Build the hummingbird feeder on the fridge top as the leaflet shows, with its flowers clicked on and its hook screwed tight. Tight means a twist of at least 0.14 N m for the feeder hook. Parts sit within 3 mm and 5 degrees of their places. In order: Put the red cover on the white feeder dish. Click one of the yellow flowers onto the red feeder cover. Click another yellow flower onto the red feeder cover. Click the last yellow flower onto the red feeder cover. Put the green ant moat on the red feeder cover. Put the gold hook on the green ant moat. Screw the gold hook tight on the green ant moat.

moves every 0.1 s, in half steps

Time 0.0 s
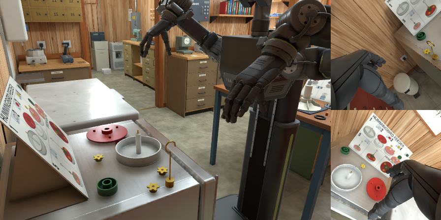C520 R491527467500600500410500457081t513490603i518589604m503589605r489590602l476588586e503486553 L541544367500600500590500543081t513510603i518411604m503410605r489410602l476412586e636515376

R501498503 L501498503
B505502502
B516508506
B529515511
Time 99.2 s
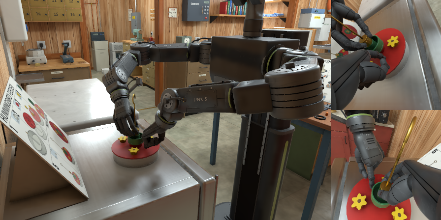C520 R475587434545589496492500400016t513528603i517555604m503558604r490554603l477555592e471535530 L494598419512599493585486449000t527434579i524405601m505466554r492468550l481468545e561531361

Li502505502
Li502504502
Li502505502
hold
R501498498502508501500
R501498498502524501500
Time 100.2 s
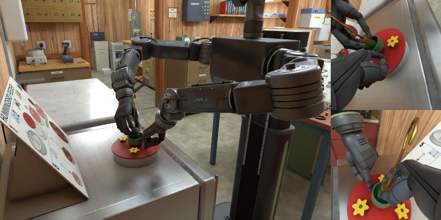C520 R475587434543589486468501405015t511528603i517554604m504558604r490554602l477555592e472529533 L494598419512599493585486449000t527434579i524405601m505466554r492468550l481468545e561531361

R500498500498530499500 Li502508502
R498498499498526499500t509537477i500479491
R498500499500524500500 Li502510503
R498498499500524500500
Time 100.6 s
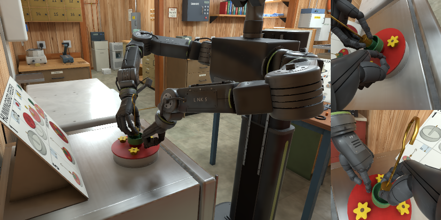C520 R475587434541589480455500411015t510529603i519553604m504559605r490554603l477555592e472524534 L493598419512599493585486449000t527434579i524405600m505466554r492468550l481468545e561531361

R498498499500524500500
R499498497499522502500
R501500498499522502500t511536477m500486494e500494500 Li502510503
R500500500500522500500 Li502511503
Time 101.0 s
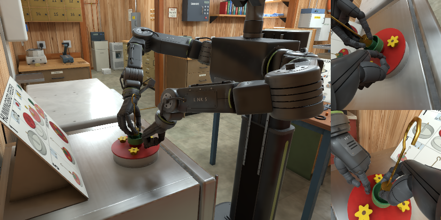C520 R476587433538589476445500416014t510529602i519553604m504559605r490554603l477555592e473520533 L493598419512599493585486449000t527434579i524405600m505466554r492468550l481468545e560531361

R498500499500524500500 Li502511504
R498498499500524500500
R498498499500524500500 Li502511504
R498498499500524500500t512536477m499485494r500494498 Li502513504
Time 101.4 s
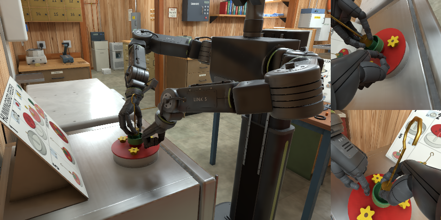C520 R476587433535589472436501423014t510529602i519553604m504560605r490554603l477555592e473522534 L493598419512599493585486449000t527434579i524405601m505466554r492468550l481468545e560531361

R498498499497524501500
R498498499497526501500 Li501514504
R498498499497522501500t513536477i498479490r501498499
Li501514504
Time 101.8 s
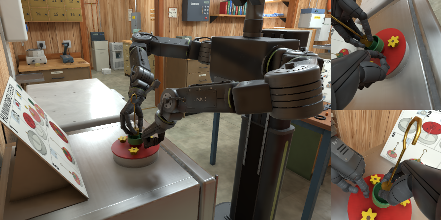C520 R476587433531589467427500431015t512529603i516553604m502559605r489552602l477555592e472525535 L493598419512599493585486449000t527434579i525406601m505466554r492468550l481468545e560531361

R497498501500508500500 Li501515504
Rt503530481i502481492m502485495r501493497l500498500
Rt494508497m501491498r500496499l500496500 Li498515505
Rt494507498m501492498l500496500 Li497516505
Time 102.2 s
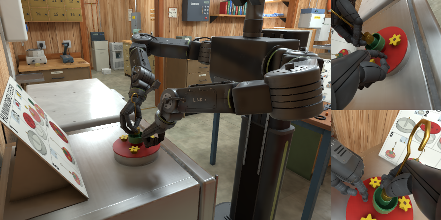C520 R475587432530589466426500433000t526554591i517542601m503551603r490550601l477552592e472526535 L493598419512599494585487449000t527434579i529406601m505466554r492468550l481468545e560531361

Rt493506498i500490496l500496500
Rt496503498i500495498m500496498r500499500l500499500 Li496516505
Rt500500499i500501500m500500499r500500499l500502500
Rt500500499r500501499l500504500 Li495516505
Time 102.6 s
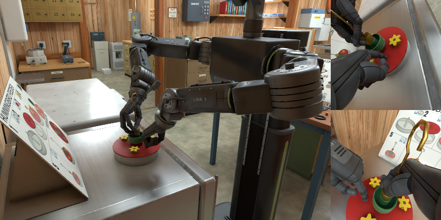C520 R475586433530589466426500433000t527554591i517543602m503552603r489550601l477551592e472526535 L493598419512599494585487449000t527434579i528406602m505466554r492468550l481468545e560531361

Rt499499500i500502500m500501500r500502500l500504500 Li495515504
Rt498498500i500502500m500501500r500502500l500504500 Li495515504
Rt497495502i500502500m500501500r500503500l500504500 Li495515504
Rt494485507i500505501m500502500r500503500l500504500 Li494516504
Rt493484509i500505501m500502500
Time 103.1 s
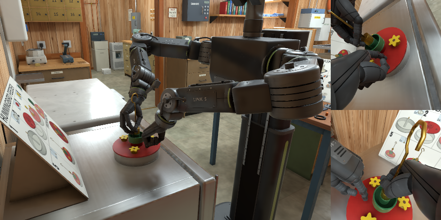C520 R475586433530589466426500433000t526549592i517547602m503555604r489554601l477557592e472526535 L493598419512599493585487448000t527434579i526407602m505466554r492468550l481468545e560531361

R500500500t495489506i500504501 Li494517504
Rt495489506i500502502m500500501r500501501
Rt492481507i501507502m500505501r500505501l500504500
Rt489473507i501508501m500505501r500506501l500505500 Li494517504
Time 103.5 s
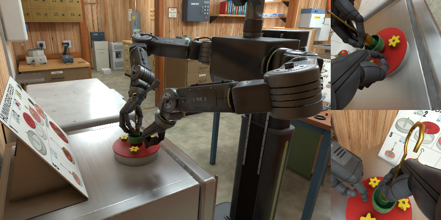C520 R475586433530589466426500433003t522539599i517553605m503557604r489556602l477559592e472525535 L493598419512599494584487448000t527434579i525407602m505466554r492468550l481468545e560531361

Rt486469506i501508501
Rt487475501r500503500
Rt497494500
Rt503505500i500501500
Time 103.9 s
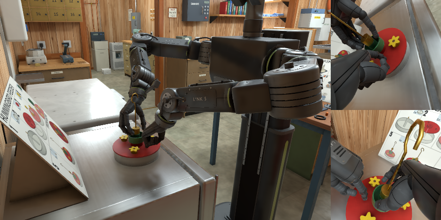C520 R475586433530589466426500433040t508508604i518560606m503561605r489561602l477563592e472526535 L493598420512599494584487448000t527434579i524408602m505466554r492468550l481468545e560531361

Rt504504501i500506500m500506501r500506500l500505500
Rt503501500
Rt501499500m500504500
hold
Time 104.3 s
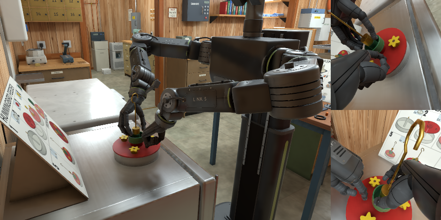C520 R475586433530589466426500433041t512512605i518566605m503566605r489567602l476568592e472526535 L493598419512599494584487448000t527434579i524408602m505466554r492468550l481468545e560531361

hold
Li495517503
R501500498500496500500
R500500500500486500500
R499500502500474500500
R498502503502464501500 Li495516504
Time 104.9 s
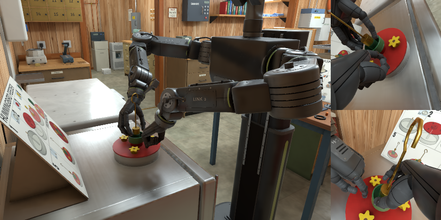C520 R475587434533589469431500427042t512512605i518566605m503566605r489567602l476568592e472525535 L493598420512599494584487448000t527434579i523409602m505466554r492468550l481468545e560531361

R496500503500458500500
R495500502500454500500e500484491
R492498502500454500500
R492498502499454502500 Li496516504
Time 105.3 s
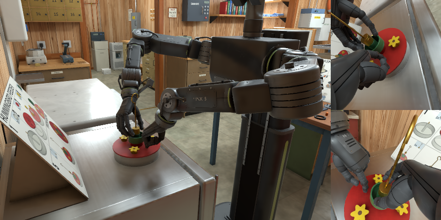C520 R475587435539589478448501414042t512512605i518566605m503566605r489567602l476568592e473522534 L493598419512599494584487448000t527434579i523409602m505466554r492468550l481468545e560531361

R496498503497456501500
R499498502498462499500 Li496515504
R502498501498472499500
Li497514503
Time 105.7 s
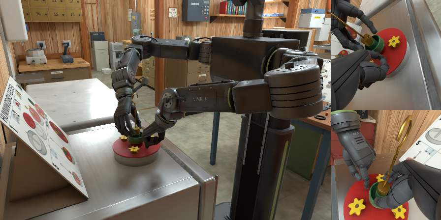C520 R474587435543589486469500405042t512512605i518566605m503566605r489567602l476568592e472528535 L493598419512599494584487448000t527434579i523409603m505466554r492468550l481468545e560531361

hold
hold
R501500498t500505500i500495500m500495500r500495500l500496500 Li497513503
Rt501511499m500498500l500495500
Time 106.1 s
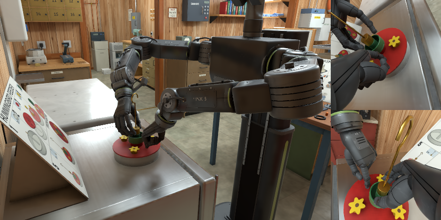C520 R474587435543589487470500404040t513513605i518565606m503565605r489566602l476567592e472529535 L493598419512599494585487448000t527434579i524409602m505466554r492468550l481468545e560531361

Rt500503500i500498500r500499500l500499500
Rt500505499i500496499m500498500r500498500l500499500
Rt501513497i500491498m500494499r500493500l500494500 Li497512503
Rt500503500i500495500m500495500r500495500l501496500
